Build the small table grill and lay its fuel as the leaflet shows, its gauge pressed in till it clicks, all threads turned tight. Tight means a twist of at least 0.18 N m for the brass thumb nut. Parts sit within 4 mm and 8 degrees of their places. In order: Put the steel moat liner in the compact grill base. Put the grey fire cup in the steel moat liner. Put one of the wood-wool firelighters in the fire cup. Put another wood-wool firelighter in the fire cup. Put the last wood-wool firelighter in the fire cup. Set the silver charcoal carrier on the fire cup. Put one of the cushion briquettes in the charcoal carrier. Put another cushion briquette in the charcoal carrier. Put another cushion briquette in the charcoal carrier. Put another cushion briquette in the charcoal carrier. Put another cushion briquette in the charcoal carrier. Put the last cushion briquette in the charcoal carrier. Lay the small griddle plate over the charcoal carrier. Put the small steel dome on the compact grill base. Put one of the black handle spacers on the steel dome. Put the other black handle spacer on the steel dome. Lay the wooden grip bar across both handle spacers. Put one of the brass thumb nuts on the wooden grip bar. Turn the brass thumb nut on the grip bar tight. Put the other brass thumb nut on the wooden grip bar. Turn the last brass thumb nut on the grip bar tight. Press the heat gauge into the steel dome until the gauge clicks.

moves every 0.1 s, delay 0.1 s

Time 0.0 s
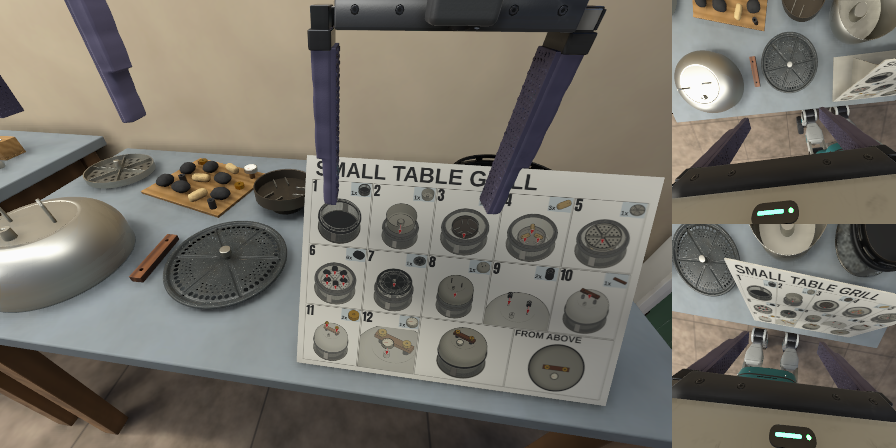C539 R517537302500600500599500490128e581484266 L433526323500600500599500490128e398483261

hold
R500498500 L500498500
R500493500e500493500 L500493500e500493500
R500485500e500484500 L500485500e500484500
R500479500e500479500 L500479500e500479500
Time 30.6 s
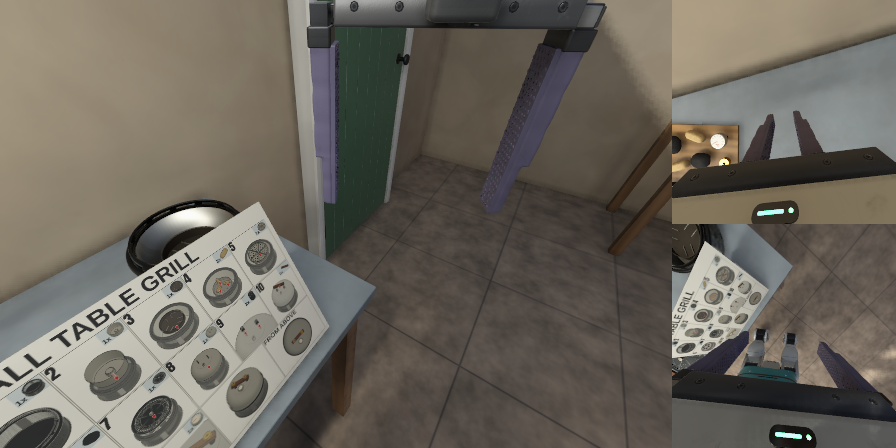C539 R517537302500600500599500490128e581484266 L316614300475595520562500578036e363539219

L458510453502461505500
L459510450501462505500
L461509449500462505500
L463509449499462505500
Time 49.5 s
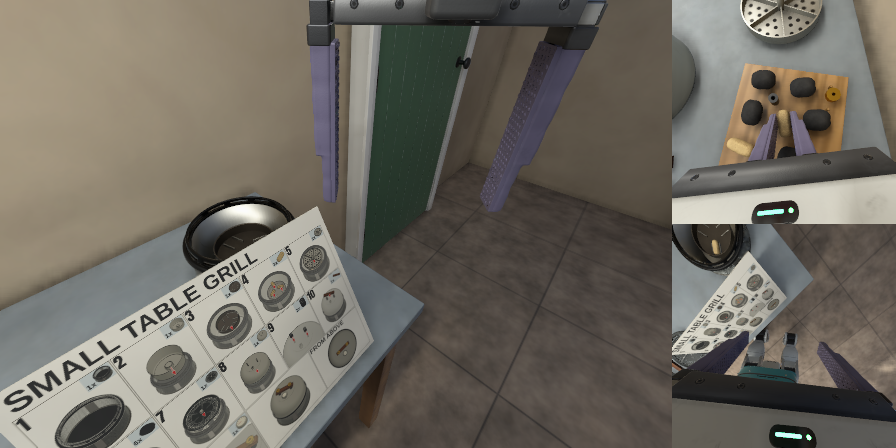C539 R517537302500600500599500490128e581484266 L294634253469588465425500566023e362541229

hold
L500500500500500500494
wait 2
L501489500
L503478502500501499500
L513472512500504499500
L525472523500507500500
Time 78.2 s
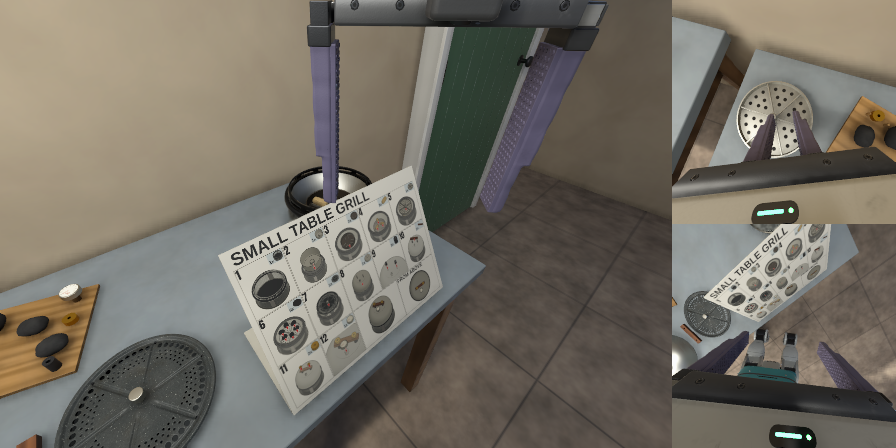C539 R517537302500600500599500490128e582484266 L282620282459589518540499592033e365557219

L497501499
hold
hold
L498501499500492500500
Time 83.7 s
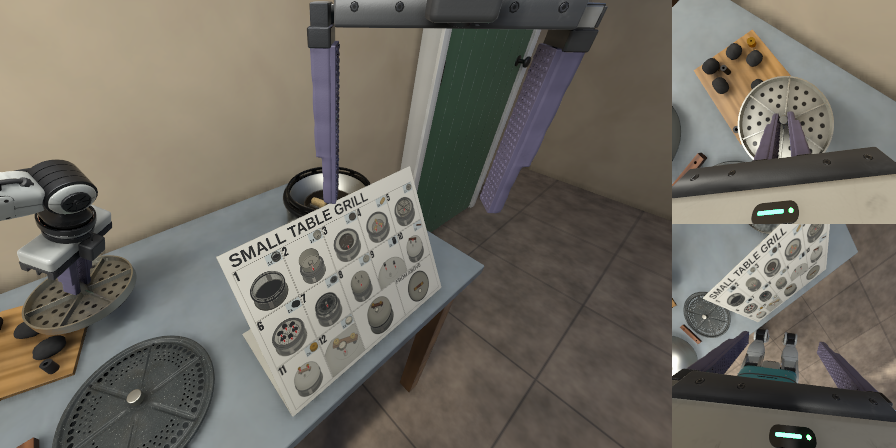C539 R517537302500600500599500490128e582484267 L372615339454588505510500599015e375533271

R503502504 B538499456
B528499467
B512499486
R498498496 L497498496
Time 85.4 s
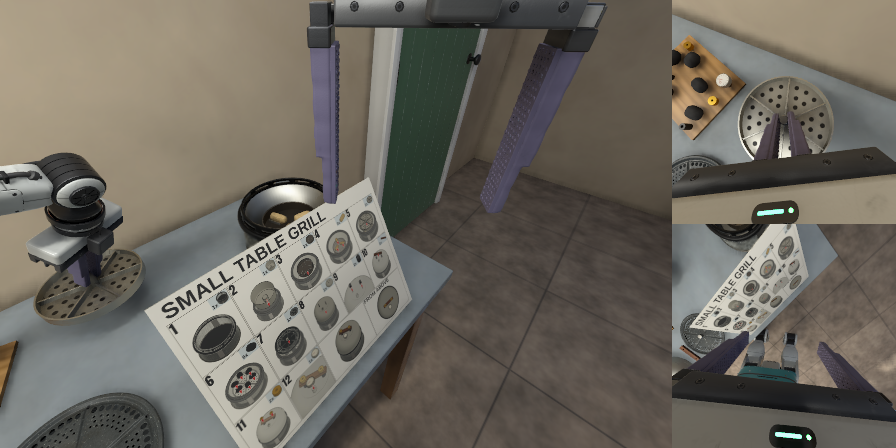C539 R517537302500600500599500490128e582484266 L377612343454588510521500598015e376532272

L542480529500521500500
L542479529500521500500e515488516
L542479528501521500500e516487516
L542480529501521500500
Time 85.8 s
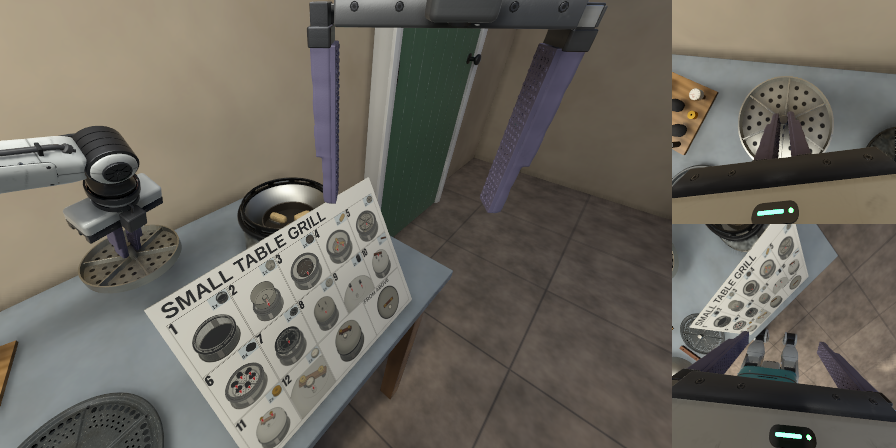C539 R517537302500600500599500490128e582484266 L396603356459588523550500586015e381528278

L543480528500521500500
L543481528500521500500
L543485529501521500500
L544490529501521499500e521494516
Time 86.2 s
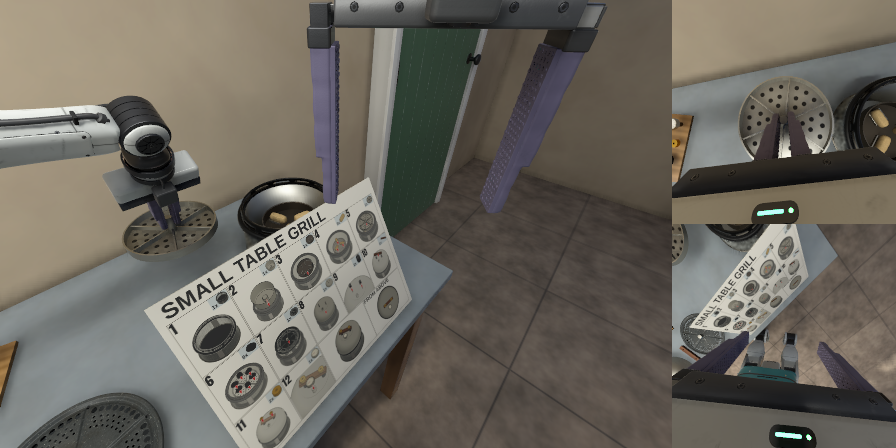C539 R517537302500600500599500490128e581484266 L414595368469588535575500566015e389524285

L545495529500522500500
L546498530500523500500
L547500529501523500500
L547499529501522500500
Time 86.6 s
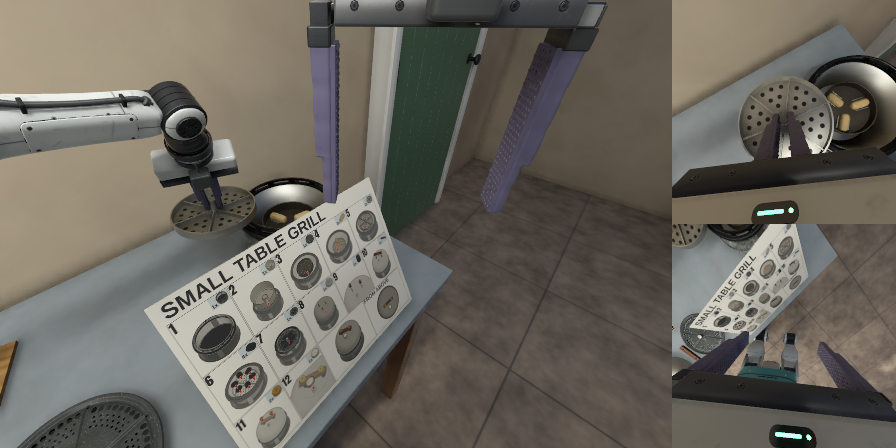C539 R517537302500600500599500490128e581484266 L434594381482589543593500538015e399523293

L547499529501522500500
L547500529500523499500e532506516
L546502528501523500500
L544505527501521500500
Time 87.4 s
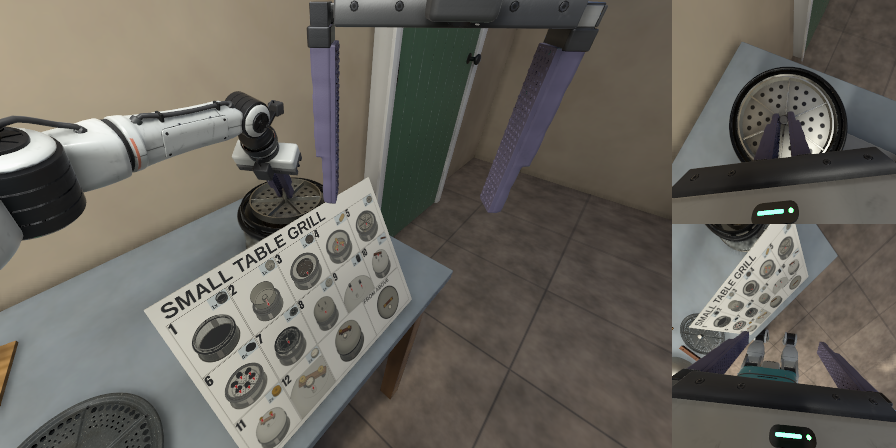C539 R517537302500600500599500490128e581484266 L469603402510588546598500480015e427535305

L499514500
L499504499
hold
hold
L499501499
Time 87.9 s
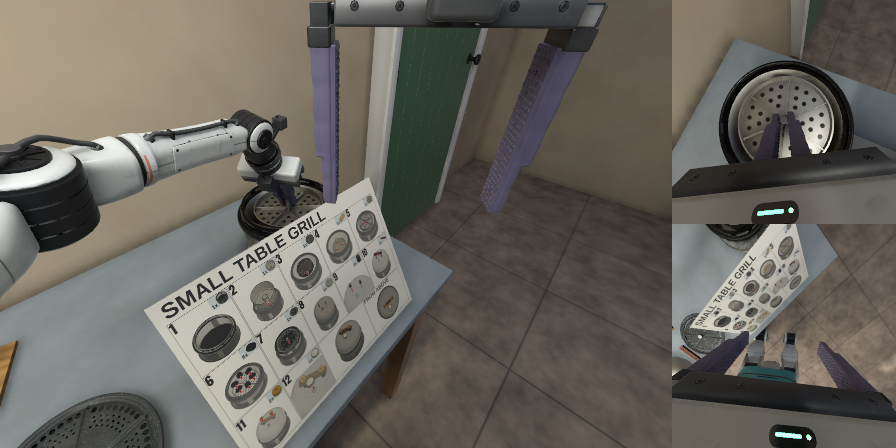C539 R517537302500600500599500490128e581484266 L470608403510588546598500479015e428539306

L498504498500499500500
L499511498
L500516499
L500513500
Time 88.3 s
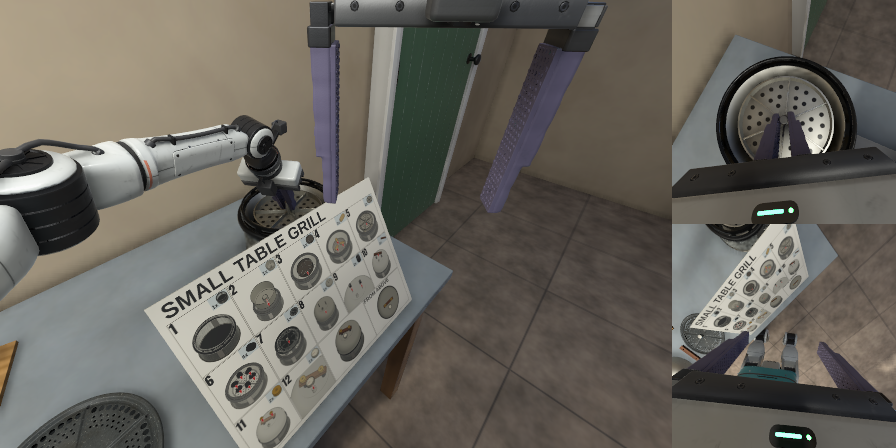C539 R517537302500600500599500490128e582484266 L469612402509588546598500480015e427540306

L500506500
hold
hold
L500498500
L500492500e498492500
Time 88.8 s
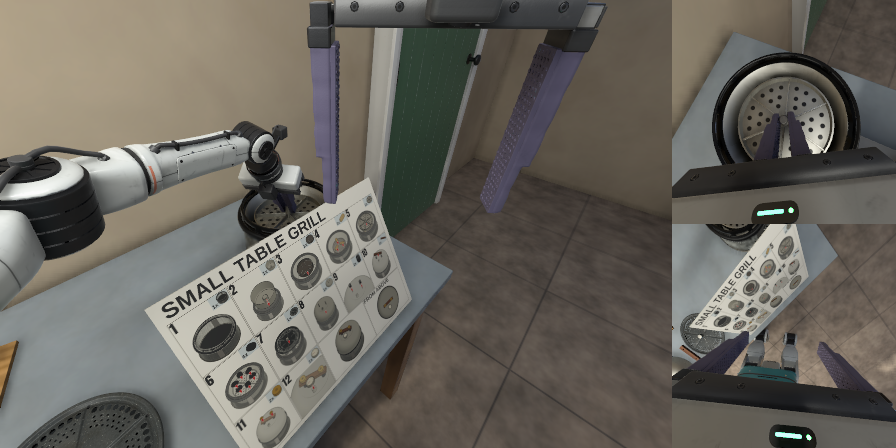C539 R517537302500600500599500490128e582484266 L469613402509588546598500480015e428542306

L500486500e499489500
L500484500
L500491499
L500496500
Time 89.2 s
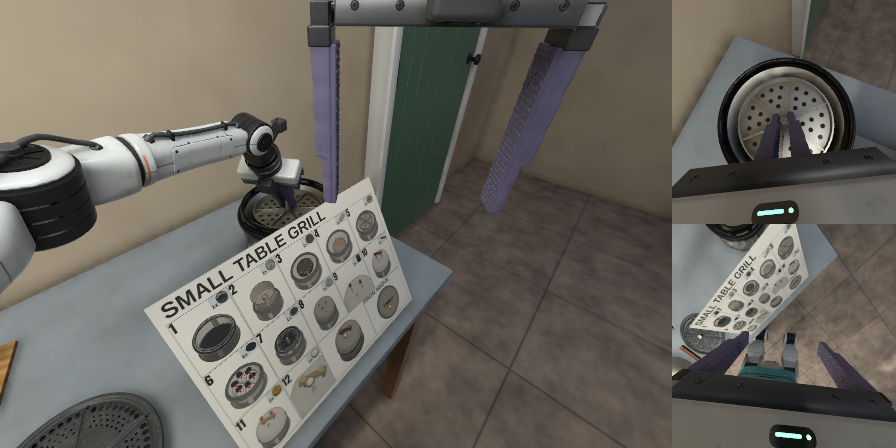C539 R517537302500600500599500490128e581484266 L469609402509588546598500480015e428539306

hold
hold
L500510500
L499520500500501500500
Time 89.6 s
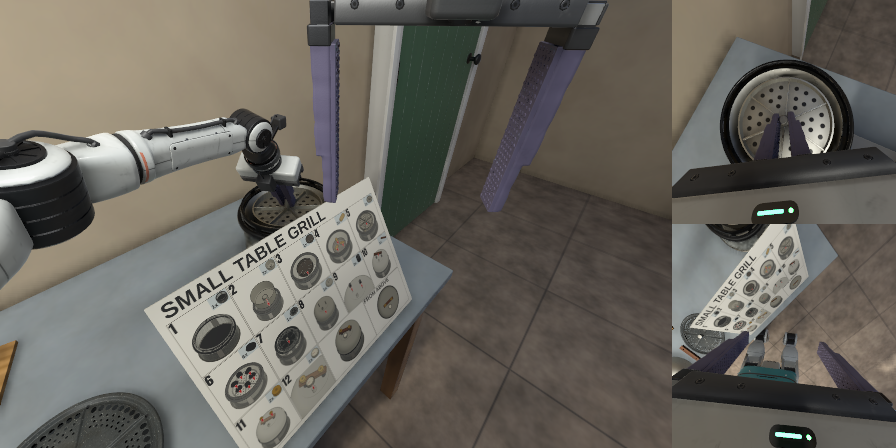C539 R517537302500600500599500490128e581484266 L469608402509588546598500480015e427538306

L499517500
L500506500
L500504499
hold
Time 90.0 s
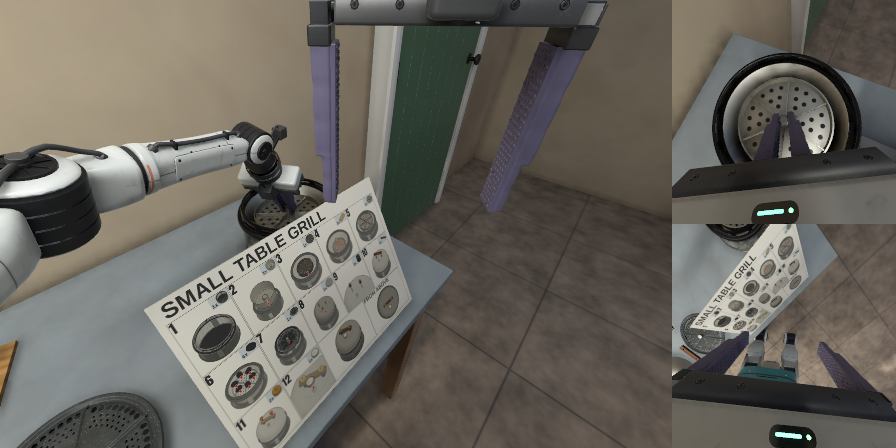C539 R517537302500600500599500490128e581484266 L469613403510588547598500479015e428541306

hold
hold
L500502498498500500515
hold
hold
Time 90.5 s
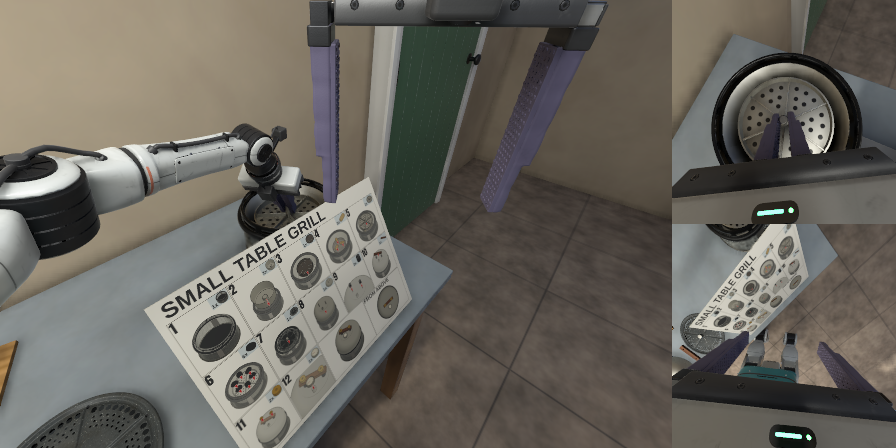C539 R517537302500600500599500490128e581484266 L469614403510588547598500479015e427542306

hold
hold
L500500500
L500498500
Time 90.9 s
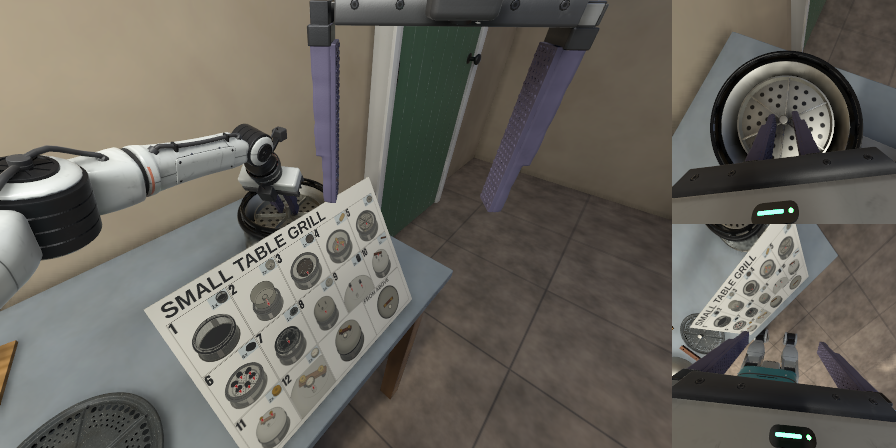C539 R517537302500600500599500490128e581484266 L469614402510588546598500479030e428542306

L500489500
L498477499
L491466494499498501500
L481464487498497501518e477475494
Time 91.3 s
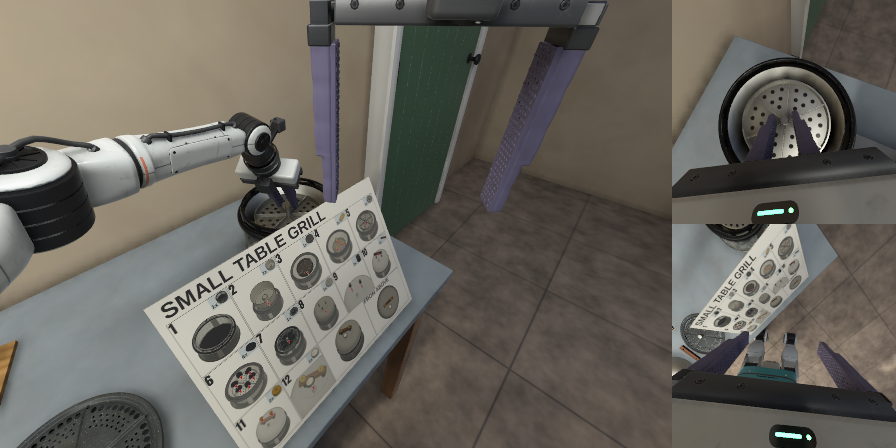C539 R517537302500600500599500490128e581484266 L468608402510588546598500479030e427539305

L467476477497495500500e463478490
L454492469496492500500e453483483
L447501464495491500500
L444502461494491500500
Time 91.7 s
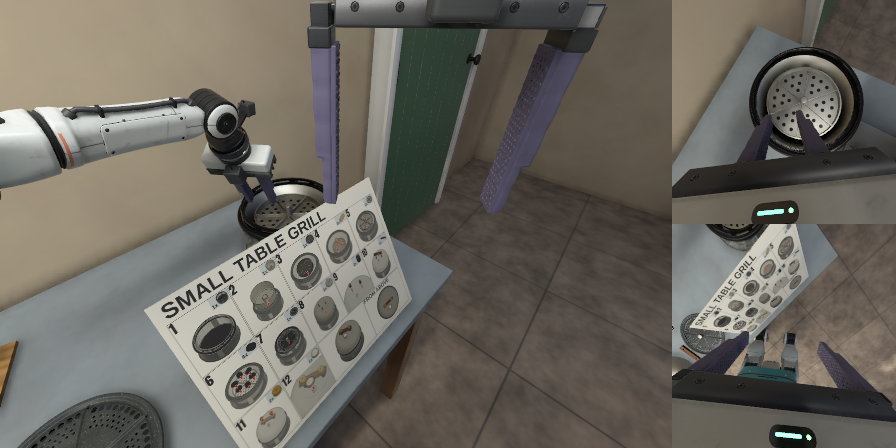C539 R517537302500600500599500490128e582484266 L456599393506590543599500487045e412530301

L443502461494491501500
L443504461494491501500
L444507461494490500500
L444510460495490500500e464502466
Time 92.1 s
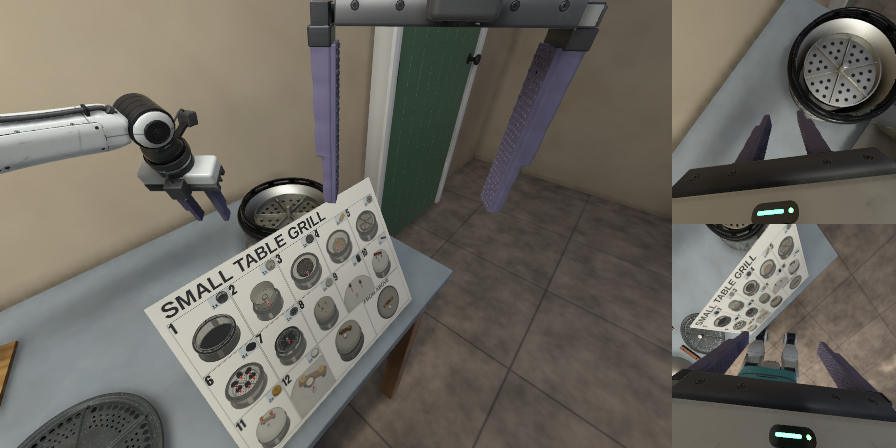C539 R517537302500600500599500490128e582484266 L428600374499593536600500502048e391529289

L444511461495491500500e467503464
L445510461494491499500e471505464
L445510461494491499500
L445510461495491500500
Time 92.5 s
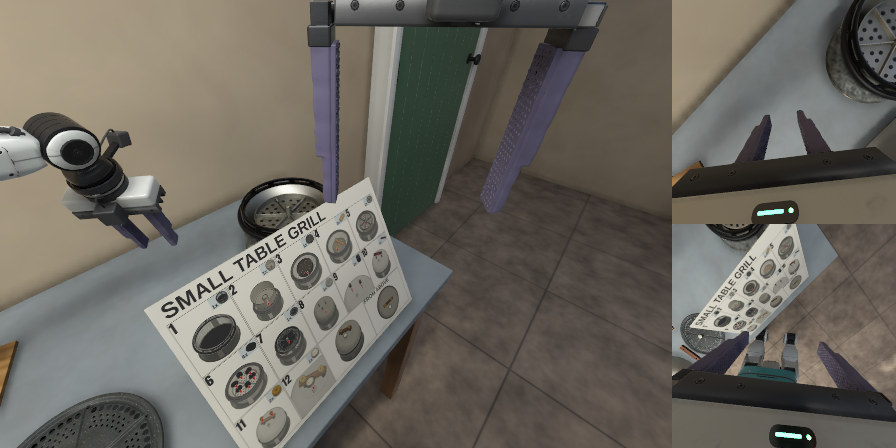C539 R517537302500600500599500490128e582484266 L404605357496596529599499516048e376531273

L445509462495491500500
L445509462494491499500
L446509462495490498500
L446510461495490499500
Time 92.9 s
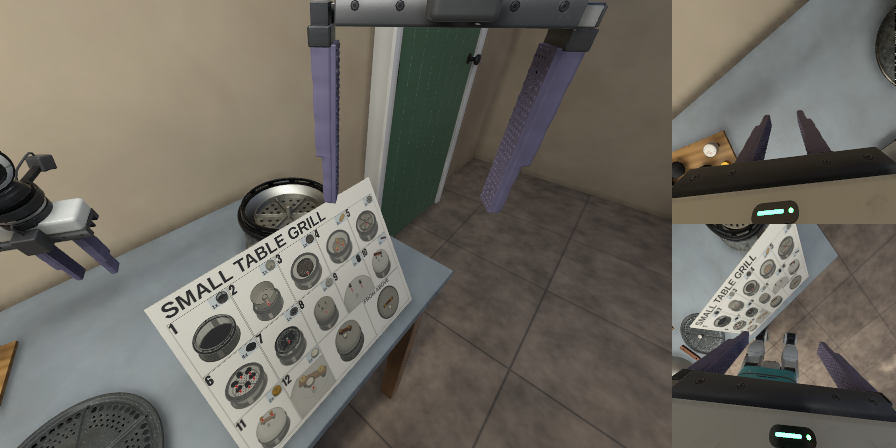C539 R517537302500600500599500490128e582484266 L380609341494598521596500530048e367536256

L445510461495491499500
L446509462495491499500
L446509462495490498500
L446509462495491498500
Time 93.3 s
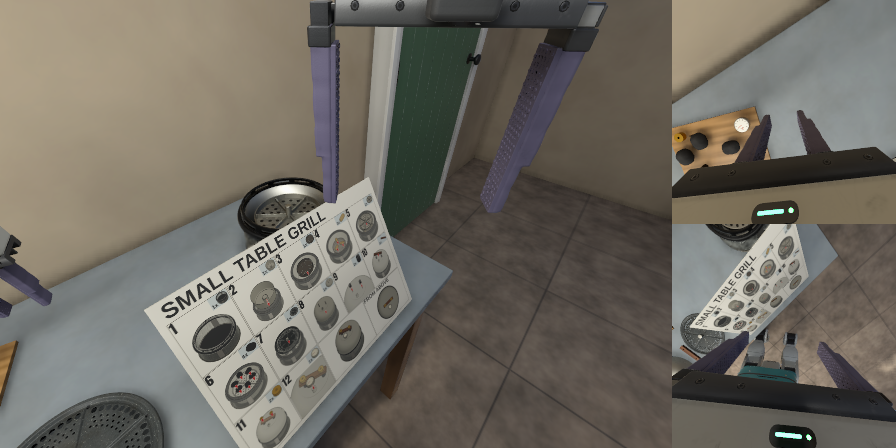C539 R517537302500600500599500490128e582484266 L360612326494599515591500541048e363540241

L446510462496491498500
L446509462496491499500
L446509461495491498500e501504493
L447509462495491498500e501503500
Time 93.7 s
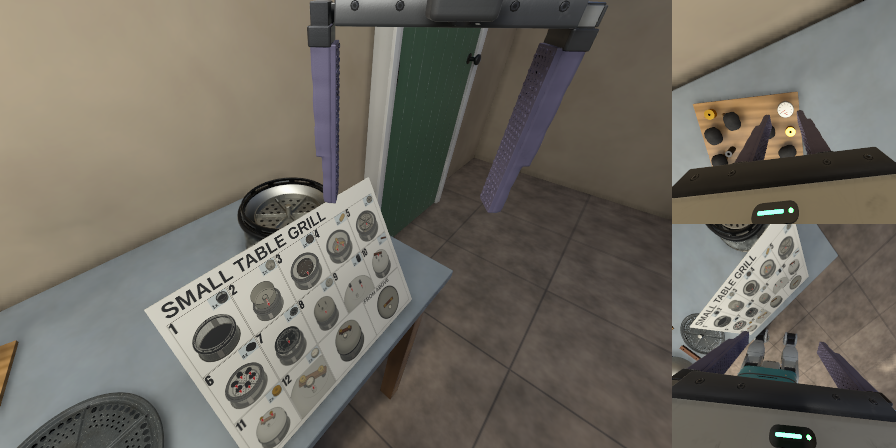C539 R517537302500600500599500490128e582484266 L333617307496600506584500555048e362542233

L450509465496491498500
L456510469497492498500
L467512477498494499500
L479512487498497501500
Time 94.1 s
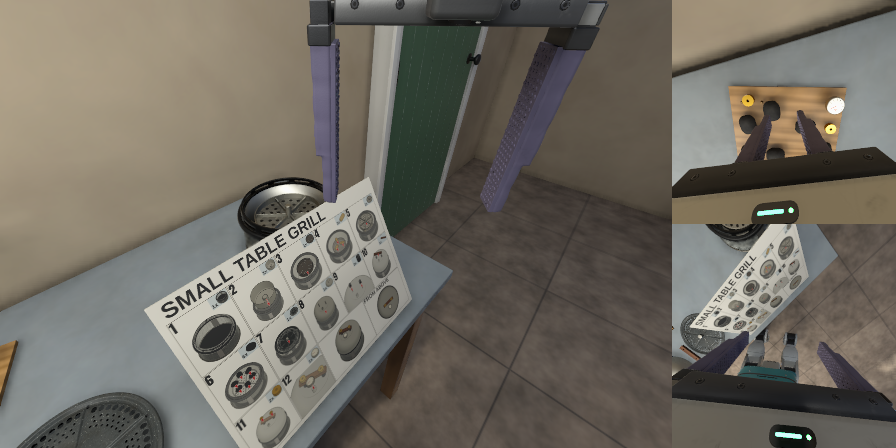C539 R517537302500600500599500490128e582484266 L315620293500600501577499564048e363542236

L489508494499498501500
hold
hold
hold
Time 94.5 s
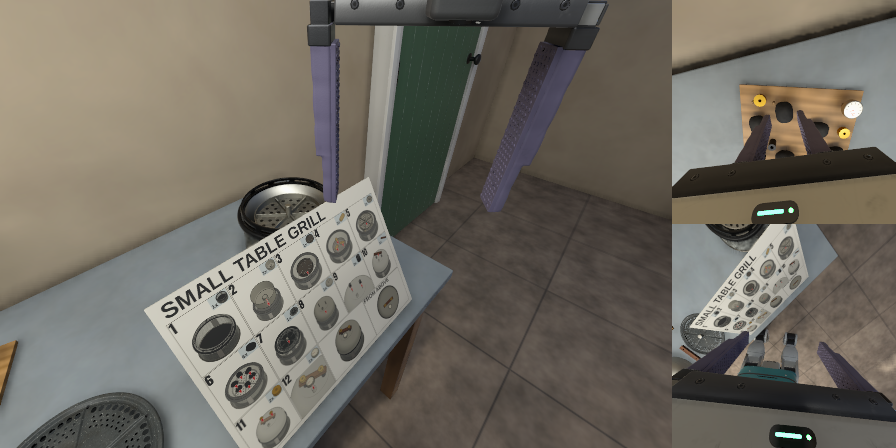C539 R517537302500600500599500490128e581484266 L309624290500600500574500567048e363542240

L501508500500502500500
L501516500500503500500
L500521500
L500522500
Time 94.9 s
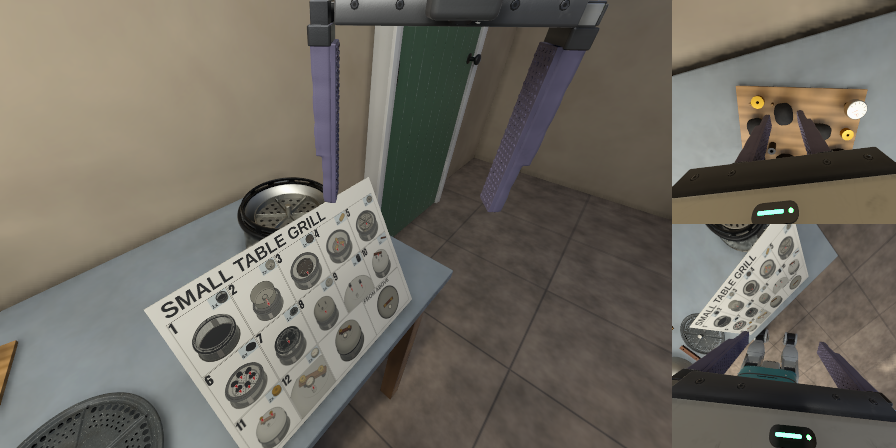C539 R517537302500600500599500490128e581484266 L309628290500600500576500565048e363542241

L500516500
L500508499
L500502500
hold
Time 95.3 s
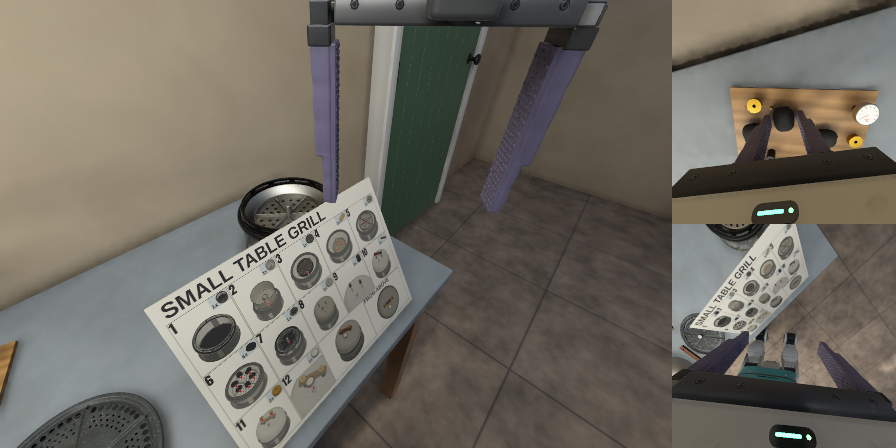C539 R517537302500600500599500490128e581484266 L309634289500600500576500565048e364542244

hold
L500500500500501500484
hold
hold
hold
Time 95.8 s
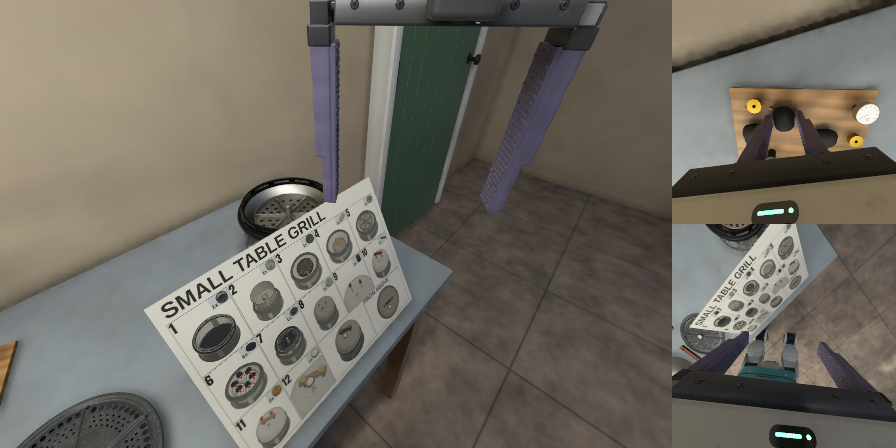C539 R517537302500600500599500490128e581484266 L309634290500600500577500564038e364542244

hold
hold
L500500500500500500492
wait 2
L501489501
L504479504500501500500
L516473512500506500500
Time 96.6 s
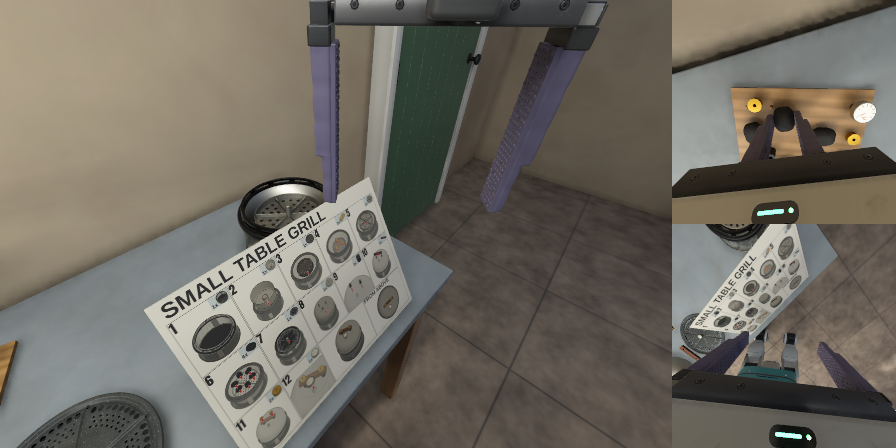C539 R517537302500600500599500490128e582484266 L310631290500600500577500564037e364542243

L528473522499512500500
L538477531499516500500
L545483537500519500500
L549486540500520499500
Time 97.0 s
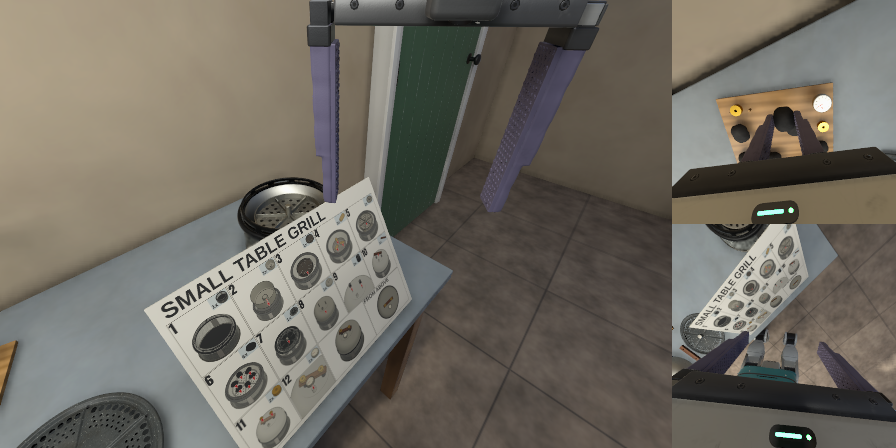C539 R517537302500600500599500490128e581484266 L323620300499600499588501548037e363542238

L550487540500521499500
L551487540500521499500
L550487541500521499500
L550486541500521499500
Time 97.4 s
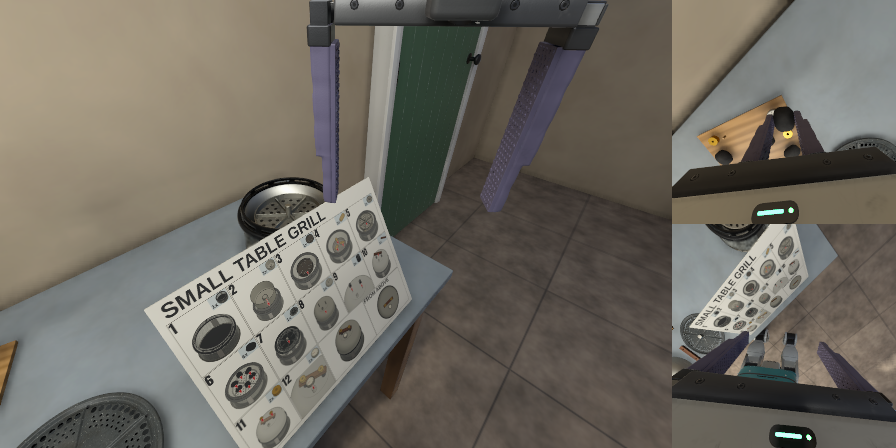C539 R517537302500600500599500490128e581484266 L344615318499600500598501519037e364540245

L550486540500521500500
L550487540500521500500
L550487540500521499500
L549487541500520499500e521488539
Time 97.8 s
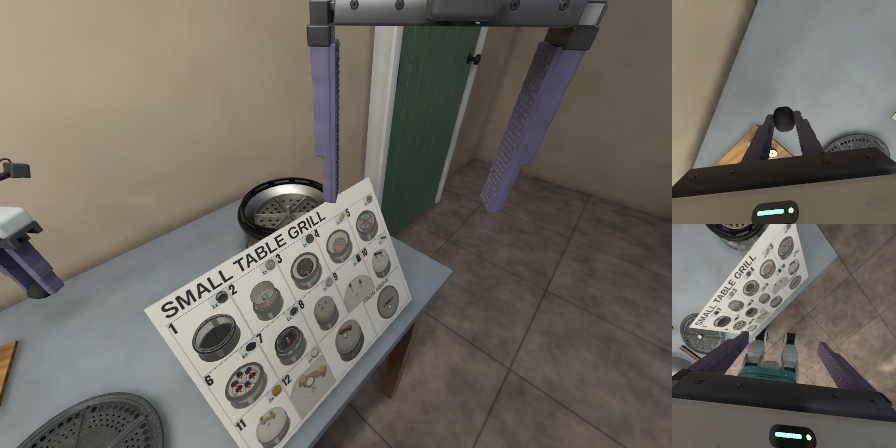C539 R517537302500600500599500490128e581484266 L366609336499600499599500486037e368537259

L549486541501520500500
L550485541501521500500
L549487540500521500500
L547488538500520500500
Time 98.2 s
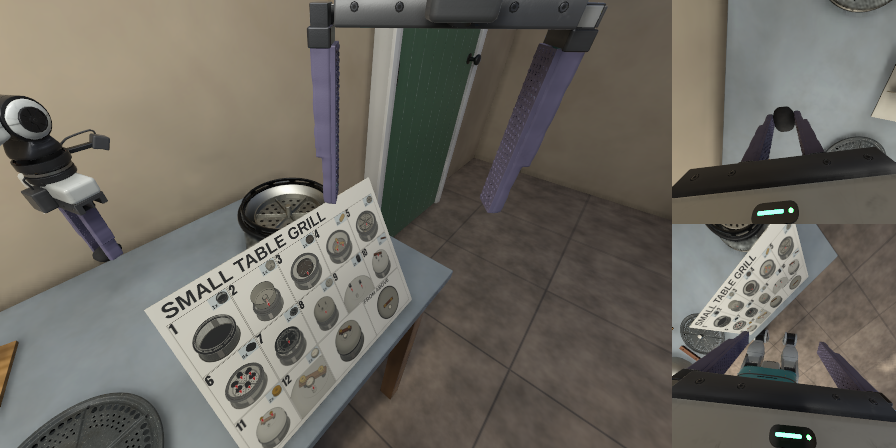C539 R517537302500600500599500490128e581484266 L385604351500600500592500460037e379533277

L543488535501518500500
L533490527501513500500
L522494518501509500500
L510498508
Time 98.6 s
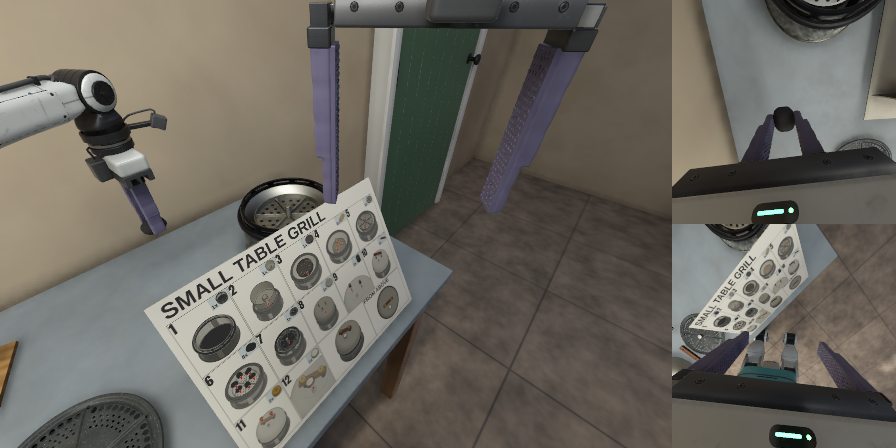C539 R517537302500600500599500490128e581484266 L404598367500600499577500437037e395531292

hold
hold
hold
L500500501
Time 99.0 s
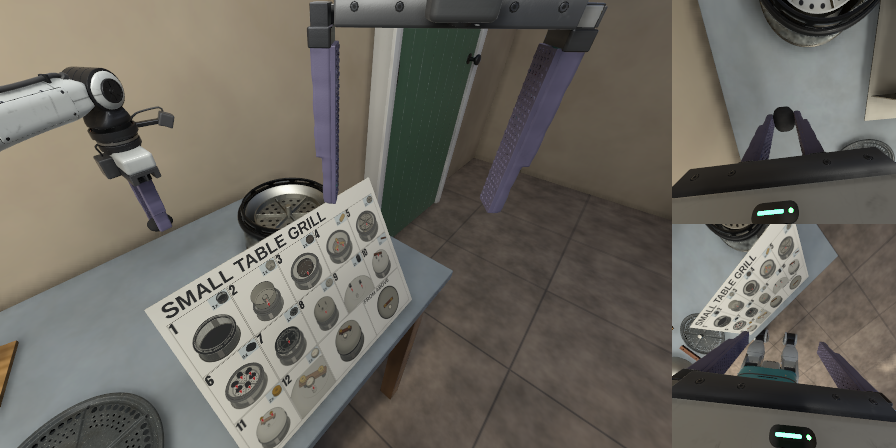C539 R517537302500600500599500490128e582484266 L406598368500600500576500435037e397531293

B496500497
L500500500 B484500489
B467501479
L501497498 B454501471
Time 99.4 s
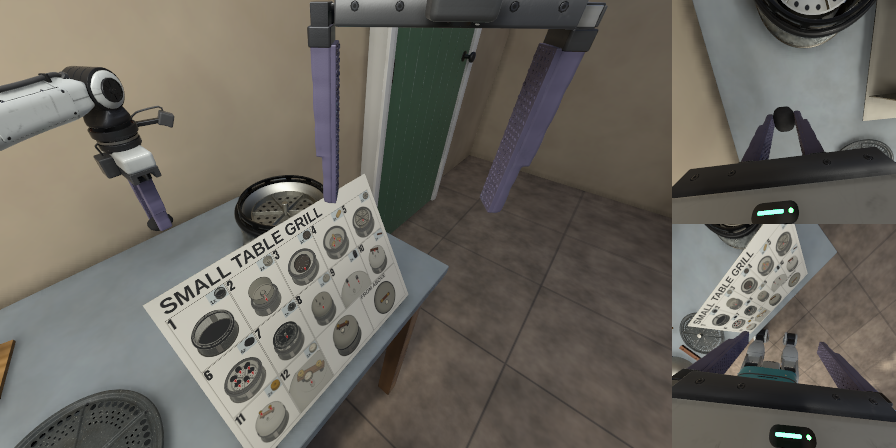C539 R517537302500600500599500490128e581484268 L406599368500600499576500435037e397531293

B448501467
R501500499 L500499500500501500500 B451501468
B460501474
B475501484
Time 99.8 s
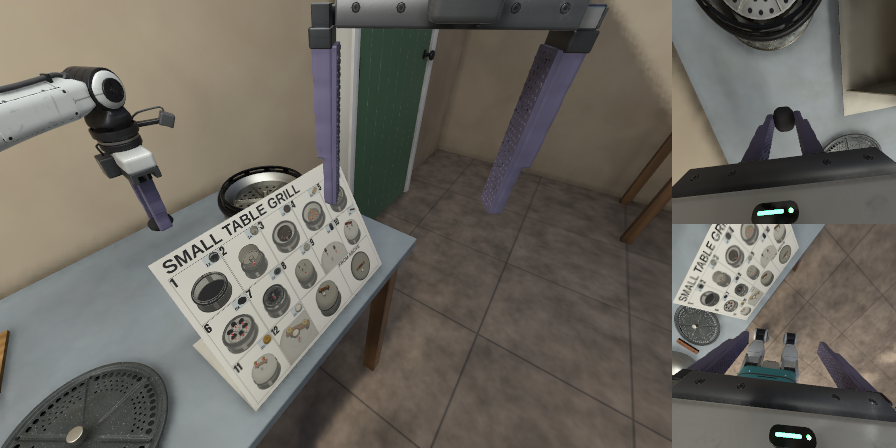C539 R517537302500600500599500490128e581484270 L406598368500600500575500434037e397531295

R499501502 L499502501 B493501493
R499501503 B511500494
B528499488
R501501503 B542499480
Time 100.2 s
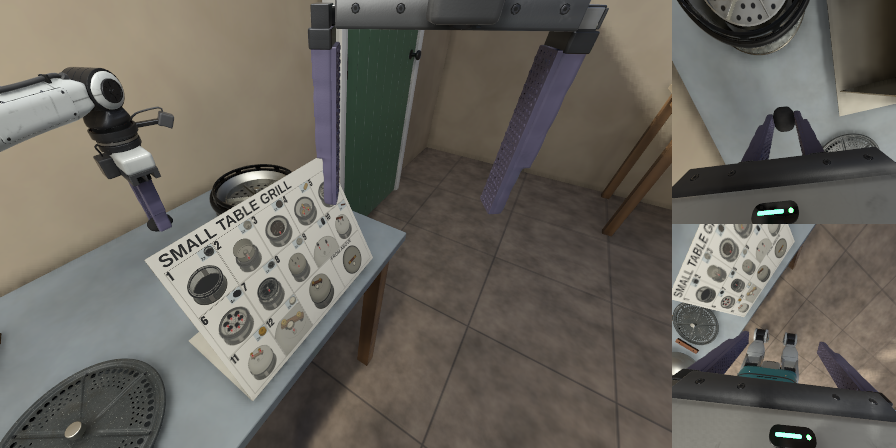C539 R517537302500600501599500490128e582484266 L406598368500600500575500434037e397532292

B551499474
L501501501 B555499472
B553499472
B546499476
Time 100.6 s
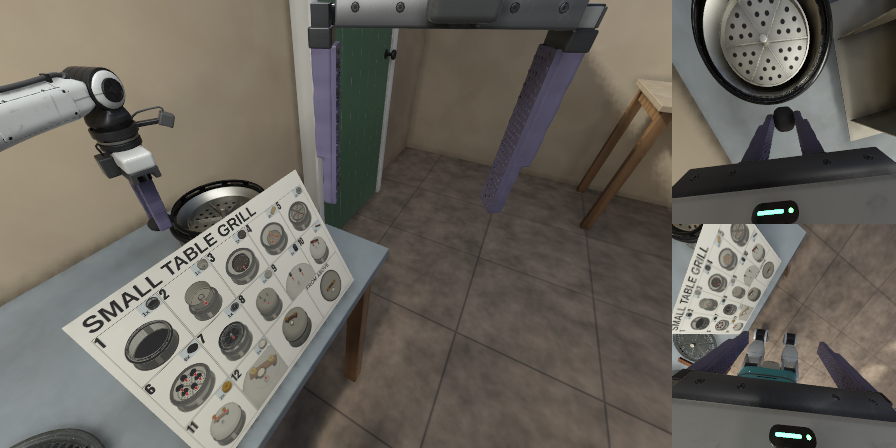C539 R517537302500600500599500490128e581484264 L406598368500600500575500434037e397531289

B535499482
B520499490
hold
L499498498
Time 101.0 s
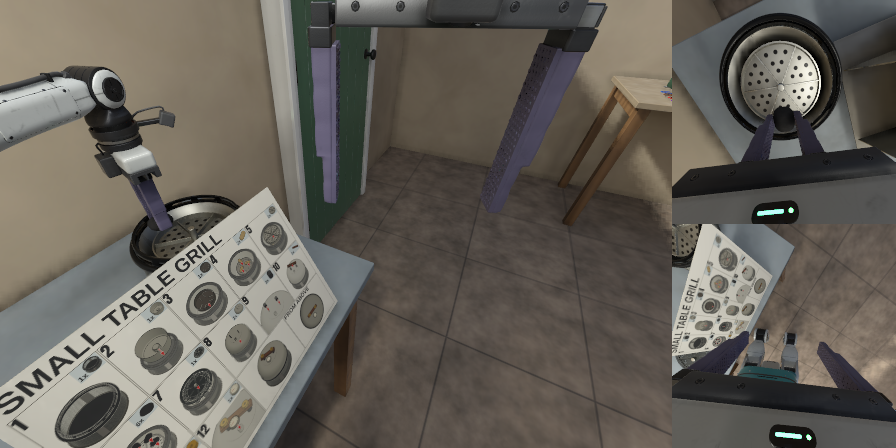C539 R517537302500600500599500490128e581484265 L406598368500600499575500434037e398531293

hold
hold
L500501501
hold
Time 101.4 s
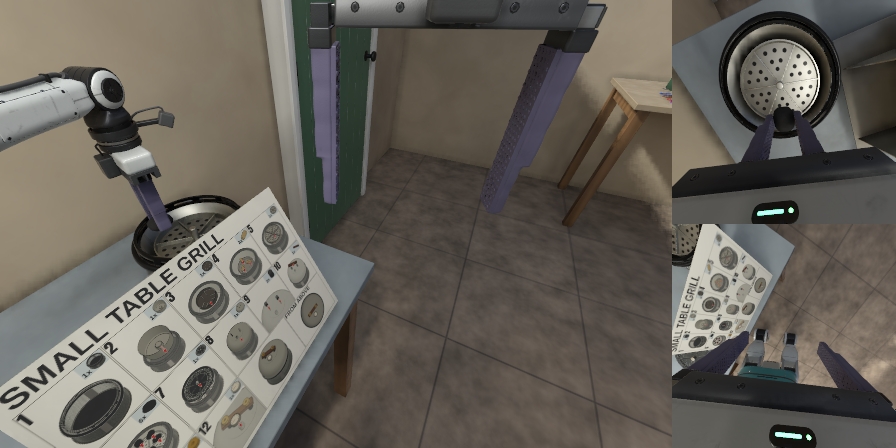C539 R517537302500600500599500490128e582484266 L406598368500600500575500434037e397531293

hold
L499509499
L499518498
L498522498500499500500
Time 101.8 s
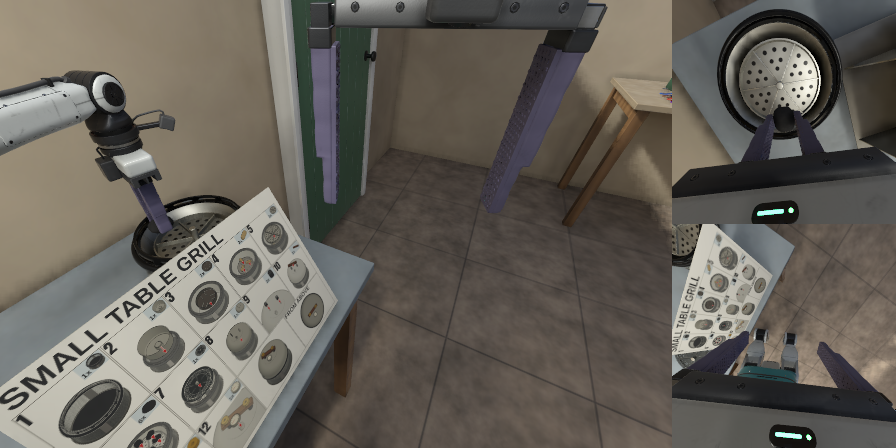C539 R517537302500600500599500490128e581484266 L406601368500600500575500434037e397532293

L498519499
L499511499
L500504499
hold
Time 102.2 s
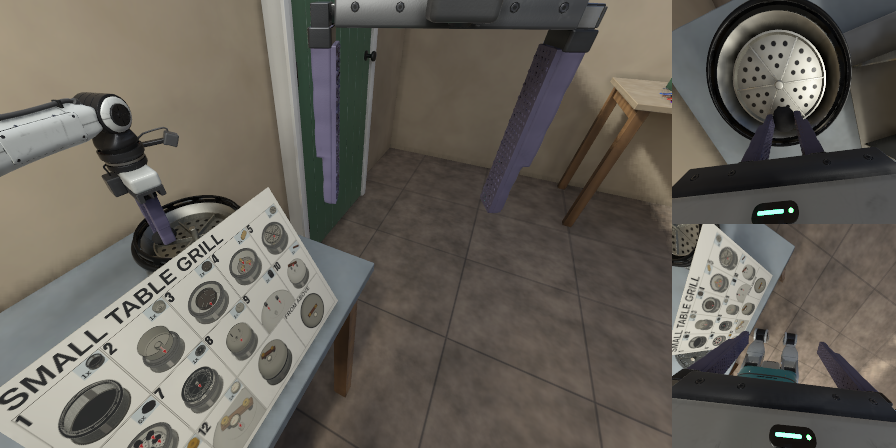C539 R517537302500600500599500490128e582484266 L405607367500600500576500435037e396536293

hold
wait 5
L500516499
L500529499
L500525499
